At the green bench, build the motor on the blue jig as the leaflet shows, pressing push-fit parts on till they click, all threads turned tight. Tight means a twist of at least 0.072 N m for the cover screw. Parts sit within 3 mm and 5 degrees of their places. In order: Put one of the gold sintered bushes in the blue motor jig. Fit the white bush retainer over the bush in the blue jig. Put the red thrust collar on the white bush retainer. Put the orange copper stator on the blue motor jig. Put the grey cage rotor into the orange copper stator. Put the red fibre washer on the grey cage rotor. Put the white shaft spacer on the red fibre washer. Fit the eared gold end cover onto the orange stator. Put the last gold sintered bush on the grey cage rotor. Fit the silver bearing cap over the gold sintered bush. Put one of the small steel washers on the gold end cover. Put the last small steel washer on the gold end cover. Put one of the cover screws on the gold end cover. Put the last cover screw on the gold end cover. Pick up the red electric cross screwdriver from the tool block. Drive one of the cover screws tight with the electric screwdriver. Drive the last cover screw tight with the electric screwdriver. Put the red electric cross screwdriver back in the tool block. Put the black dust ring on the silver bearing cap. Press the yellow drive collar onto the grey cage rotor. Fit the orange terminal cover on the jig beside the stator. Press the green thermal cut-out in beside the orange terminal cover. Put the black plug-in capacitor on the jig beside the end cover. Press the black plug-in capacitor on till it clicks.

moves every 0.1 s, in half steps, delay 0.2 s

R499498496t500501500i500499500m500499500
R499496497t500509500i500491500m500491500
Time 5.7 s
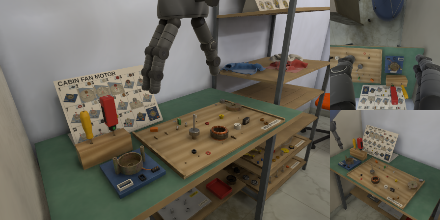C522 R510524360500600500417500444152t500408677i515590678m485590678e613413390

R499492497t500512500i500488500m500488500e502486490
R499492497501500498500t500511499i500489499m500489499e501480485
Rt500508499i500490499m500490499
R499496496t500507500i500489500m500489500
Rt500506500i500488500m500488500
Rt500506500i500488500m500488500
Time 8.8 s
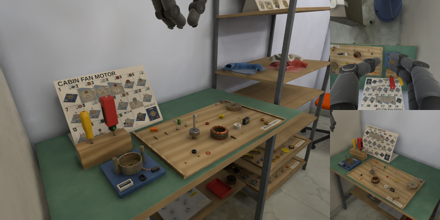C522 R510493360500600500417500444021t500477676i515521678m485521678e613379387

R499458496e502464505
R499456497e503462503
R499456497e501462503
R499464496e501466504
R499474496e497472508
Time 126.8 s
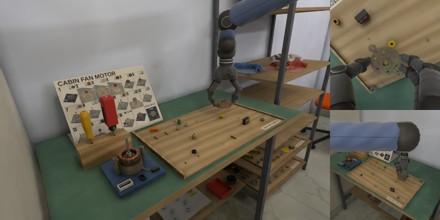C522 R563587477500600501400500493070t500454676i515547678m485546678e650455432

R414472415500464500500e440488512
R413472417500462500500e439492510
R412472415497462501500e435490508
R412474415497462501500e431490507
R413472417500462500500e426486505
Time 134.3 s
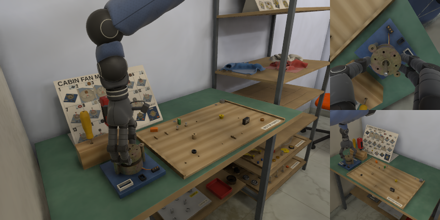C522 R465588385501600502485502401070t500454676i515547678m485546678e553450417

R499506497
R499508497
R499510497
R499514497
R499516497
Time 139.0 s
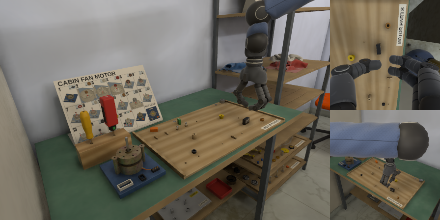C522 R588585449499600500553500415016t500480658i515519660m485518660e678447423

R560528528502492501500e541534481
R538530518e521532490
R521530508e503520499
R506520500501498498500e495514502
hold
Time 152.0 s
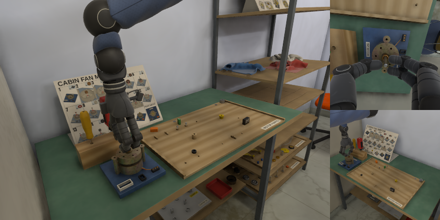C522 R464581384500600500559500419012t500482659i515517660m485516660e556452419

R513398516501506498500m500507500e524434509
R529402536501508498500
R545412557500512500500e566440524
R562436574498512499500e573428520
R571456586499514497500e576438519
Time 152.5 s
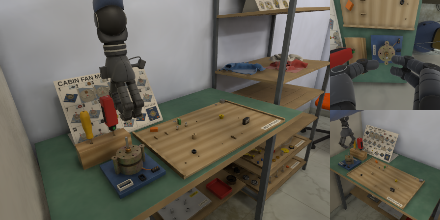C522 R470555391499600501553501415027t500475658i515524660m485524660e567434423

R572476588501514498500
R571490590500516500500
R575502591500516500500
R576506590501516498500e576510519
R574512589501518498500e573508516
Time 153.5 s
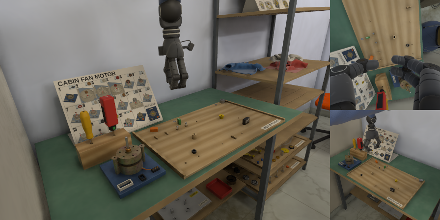C522 R510554441500600500526500403027t500474659i515524660m485524660e611429433

R571528586502518501500
R572526588503520499500
R573528586503520499500
R572528588502518501500
R572526588502518501500
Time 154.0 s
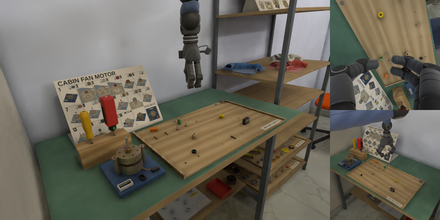C522 R528562463500600500510499400027t500474659i515524660m485524660e623434434

R571526586502518501500
R571526586503518499500
R570526587503516499500
R572526588502516501500
R572526588502516501500
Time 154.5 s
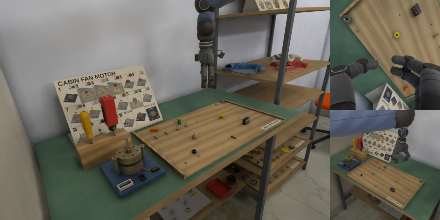C522 R549571490500600499492499400027t500474659i515524660m485524660e633442434

R573528586503514499500
R570530583503514499500
R566534582503512499500e471536502
R561540573503510499500e459544502
R548542560504508499500e461550501
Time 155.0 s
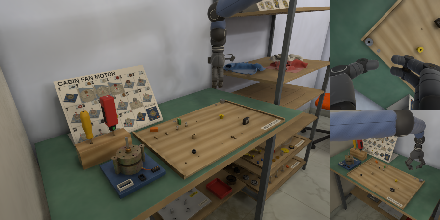C522 R569580514500600499479499402027t500474659i515524660m485524660e632450435

R534544542504506501500e459550502
R520546520503504499500
R508534507
R499518497
hold
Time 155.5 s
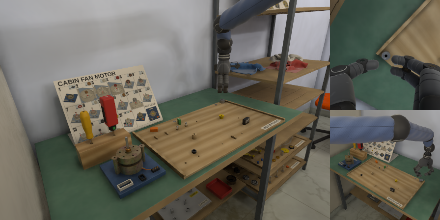C522 R578592524500600499474499404027t500474659i515524660m485524660e625460435

R499496496502502501500
hold
hold
hold
hold
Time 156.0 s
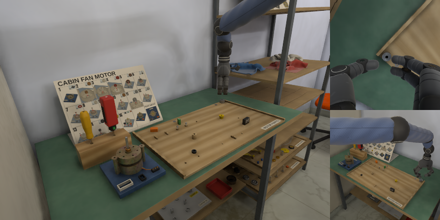C522 R578593525500600500473500404027t500474659i515524660m485524660e626460435

hold
R500494494
hold
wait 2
R498508493
R499518491
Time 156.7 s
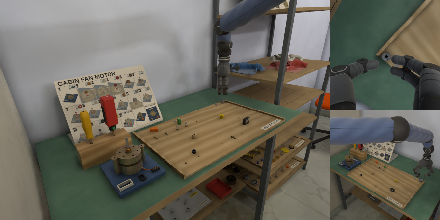C522 R578593524500600500473500404027t500474659i515524660m485524660e626460435

R500528489
R501532492
R500532494
R499524496
R499518496
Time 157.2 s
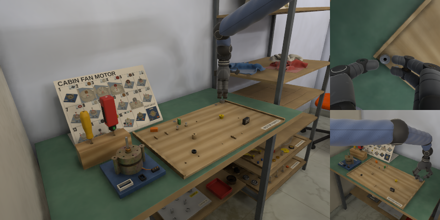C522 R577600523500600500473500404027t500474659i515524660m485524660e624465434

R501510496
R499504496
hold
R499496496
hold
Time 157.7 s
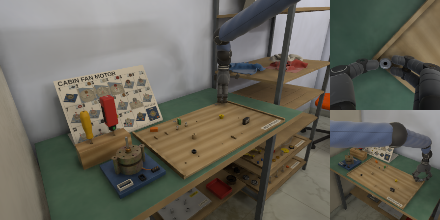C522 R577604523500600500473500404027t500475658i515524660m485524660e623468434

Rt500506500i500496500m500496500
Rt500507500i500495500m500495500
Ri500495500m500495500
Rt500499500i500499500m500495500
Rt500500499i500498499m500498499
Rt500504497i500496497m500496497
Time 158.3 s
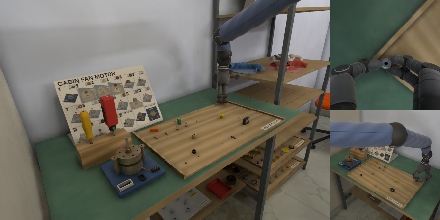C522 R577604523500600500473500404020t500479659i515522661m485521661e623468434

Rt500506496i500495497
Rt500505498
Rt500505498m500495498
Ri500494498
Rt500506498
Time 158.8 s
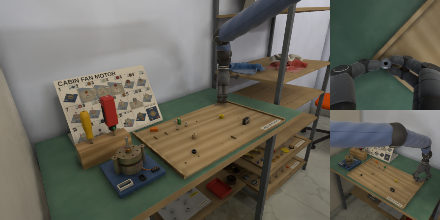C522 R577604523500600500473500404020t500479658i515521660m485520660e623468434

R499494496
R500482494500498500500
R497470490t500506497m500494497
R485458477500498500500
R472454460500496500500
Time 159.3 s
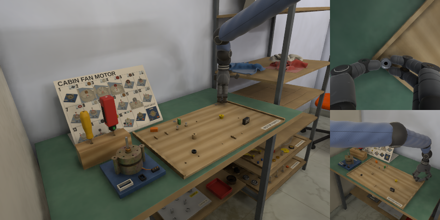C522 R577602523500600500474500403019t500479658i515521661m485520660e625466434

R457458442500492500500
R445464429498490499500e507474498
R437468417498488499500e499474502
R431468411498488499500t500507497i500493497m500493497
R429468410497486501500i500492496m500493496
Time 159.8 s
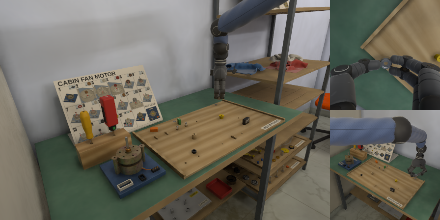C522 R567593510500600501480501402019t500479658i515521661m485520660e632456435

R427472407497484501500
R430470411498484499500t500508496m500492496
R429468408498484499500e473484503
R429470410497482501500e471484502
R427472407497482501500e467484503
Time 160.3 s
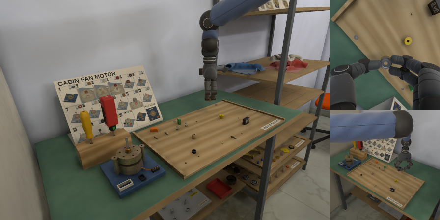C522 R549586489500600501492501400019t500479658i515521661m485520660e632451435

R429470408500482500500
R430468411500480500500
R431472409498480499500
R429472410498480499500
R427470409498480499500e443490498
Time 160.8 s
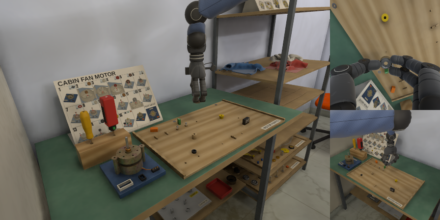C522 R529578463500600501511501401019t500479658i515521661m485520660e622445435

R429470410498480499500e439484497
R431470409498482499500e442484496
R431472409500482500500e443488494
R431472409500480500500e439490493
R429468410498482499500e433488490
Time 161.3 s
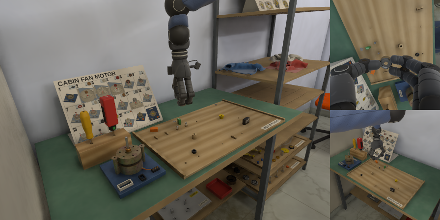C522 R509571439500600500528500404019t500479658i515521661m485520660e607441434

R427468409497482501500e428488487
R429474408498482499500
R429472410500484500500
R429472410500484500500
R431478409500486500500
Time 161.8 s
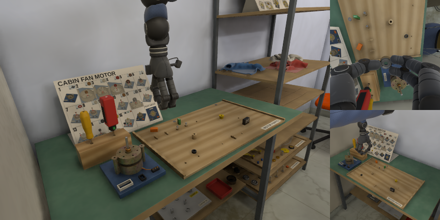C522 R490564415500600500544500410019t500479658i515521661m485520660e587437430

R431486409500486500500e420498475
R432498411498488499500e419502472
R436510419498490499500
R452530438500492500500
R466538458501494503500
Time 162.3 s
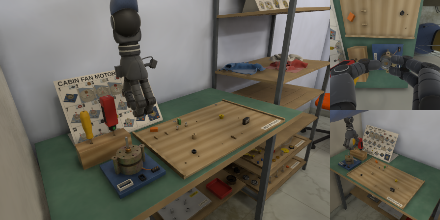C522 R473561394500600500555500416019t500479658i515521661m485520660e569436424

R485540477499496502500
R495534490
R499518497
hold
R499498496
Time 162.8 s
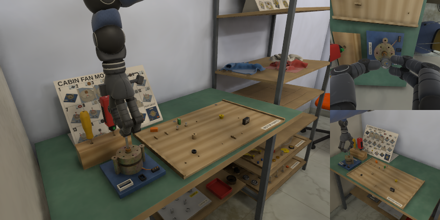C522 R465570385500600500559499419019t500479658i515521661m485520660e559443420

hold
hold
hold
R501498498
hold
R501498498
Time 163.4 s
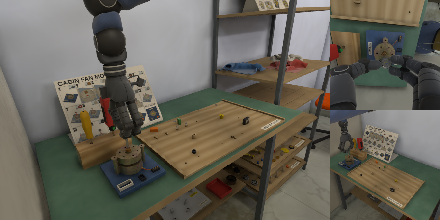C522 R465571384500600500559500419019t500479658i515521661m485520660e559444420

hold
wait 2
R498508499
R496518501502500501500
R496518501
R498512499
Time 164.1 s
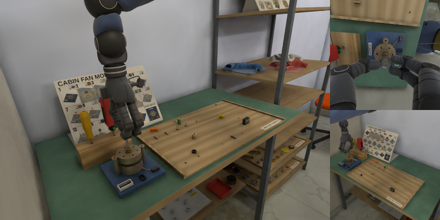C522 R465574385500600500559500419019t500479658i515521661m485520660e558445420

R501506498
R501504496
R499502497
R499502497
Rt500507497m500491495
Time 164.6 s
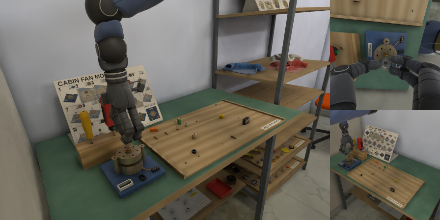C522 R465576385500600500559500419019t500479658i515521661m485520660e558447420

R499502496
hold
hold
hold
R499504497
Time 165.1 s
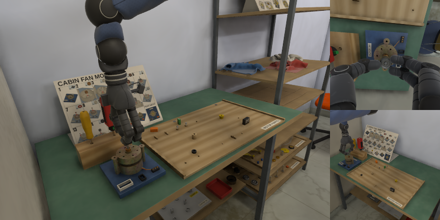C522 R465577385500600500559500419019t500479659i515521660m485520660e558447420

R499510497
R501516498
R501520496
R499522496
R499518497e492510497
R499512497
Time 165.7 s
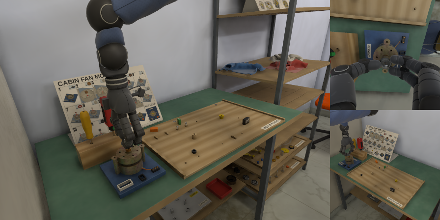C522 R465581385500600500559500419019t500479659i515521660m485520660e557451420

R499508497
R501502498t500507497i500494497m500493496
Rt500505498i500495498m500494497
hold
hold
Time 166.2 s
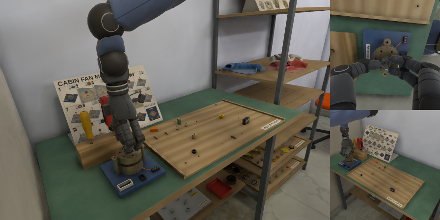C522 R465584385500600500559500419019t500478659i515521660m485520660e557452419

R499498496t500506497
R499500496501498498500
hold
R499502497
hold
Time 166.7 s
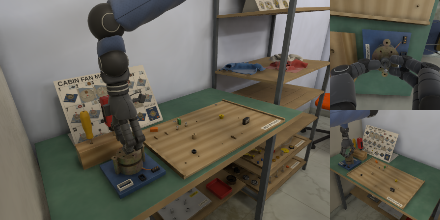C522 R465585385500600500559500420019t500478659i515520660m485519660e556452419

hold
R501498498
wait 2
R499498497
hold
R499500497
R499504497
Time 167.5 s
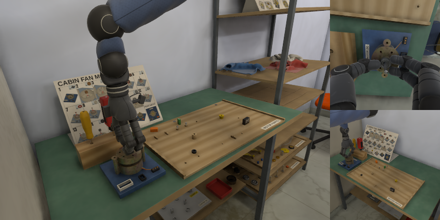C522 R465585385500600500559500420019t500478659i515520660m485520660e556452419

R499504497
R501506496t500507497i500494498
R501508496m500493497
R501510498t500508496i500493497m500492496
R501512498
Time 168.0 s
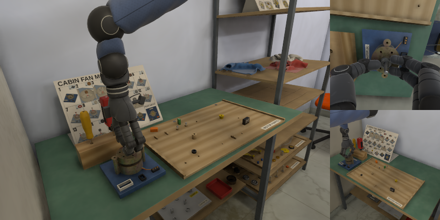C522 R465586385500600501559500419019t500479658i515521660m485520660e556453419

R501512496i500492497
R501512496t500507498
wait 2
R501506498t500504499i500496499m500496498
R501500498t500500499i500499500m500499500
R501498496t500498500i500501500m500501500
Rt500497500i500503500m500503500
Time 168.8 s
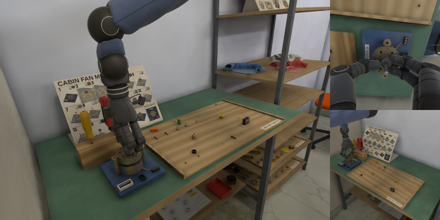C522 R465586385500600500559500420020t500479657i515521660m485520660e556453419

hold
Ri500502500m500503500
Rt500499501
R499498497t500499501
Rt500499501
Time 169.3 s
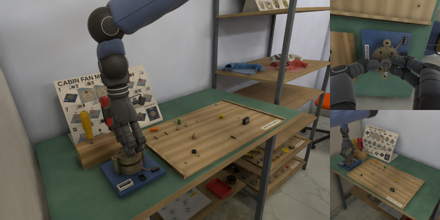C522 R465586385500600500559500419026t500476657i515524660m485524660e556453419

R499498497
R499488497500502500500
R499472497
R501452498500504500500t500505500i500495500m500495500
R502434501500508500500
R502414505500512500500i500495500m500495500
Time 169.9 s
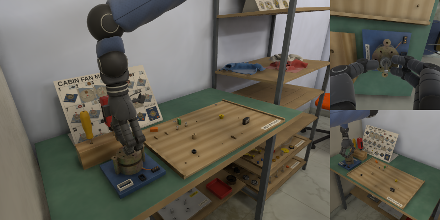C522 R465583385500600500558500419027t500475658i515524660m485524660e557450419

R505400510500516500500t500500499i500499499m500499499e521444508
R510394525501520498500t500502498i500497498m500498498e525434507
R518398543501522498500t500499500i500499500m500499500
R528422563499524497500t500502499i500497499m500497499e546438513
R537452586498528499500t500505498i500495498m500495498e554446515
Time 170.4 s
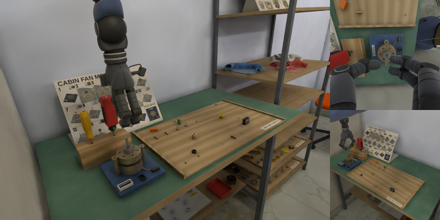C522 R467559390500600501546501411016t500480657i515518659m485519659e565434422

R543490599500528500500t500501500i500499500m500500501e553478517
R544520601501530498500t500499502i500502502e552514521
R543542597501532498500i500503502e546536521
R541552592500532500500e542542520
R540556589502530501500
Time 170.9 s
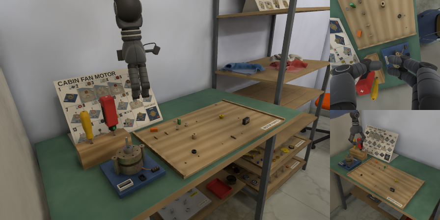C522 R478553415500600500521500402013t500481658i515517660m485517660e579430427

R541556592502530501500
R540556589502530501500
R542558590503530499500
R540558589503528499500
R541558592502526501500e519542507
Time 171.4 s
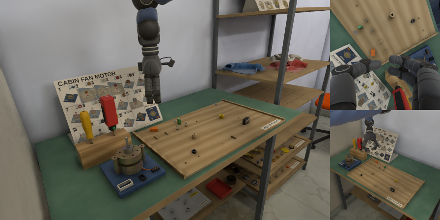C522 R489569440500600499493499400015t500481658i515518660m485518660e589442431

R538556588502524501500
R537554584502522501500e510554502
R531554571504518501500e506560502
R527554555504514501500
R515546533502508501500
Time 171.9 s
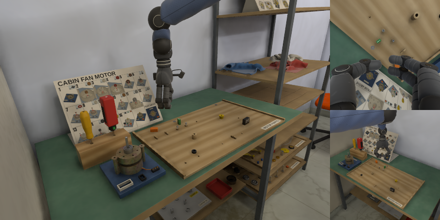C522 R500585465501600499470499405015t500481658i515518660m485518660e593454432

R506536517502506501500
R502526505
hold
hold
hold
